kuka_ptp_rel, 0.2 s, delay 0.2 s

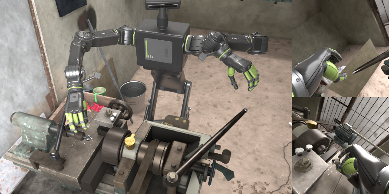R joints 110 24 -110 54 -67 38 -169, 721 -115 1152, 19 26 -95, 92 29 26, 6, tips 15 36 124, 20 71 126, 5 42 112, -12 92 122, -27 91 109. L joints 139 65 -108 110 51 -116 81, 442 468 1274, 18 38 -91, -40 -81 -42, 47, tips 15 -16 124, 21 -77 125, 3 -78 125, -12 -79 122, -27 -80 109. Torso joints 439. Camera 1326 412 1940, -70 -29 -66, -35 94 -4

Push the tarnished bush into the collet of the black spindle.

R: PTP_REL {A1 -1.07, A2 -3.07, A3 0.06, A4 -4.43, A5 1.63, A6 1.29, A7 6.12}
R: GRIP(0.0)
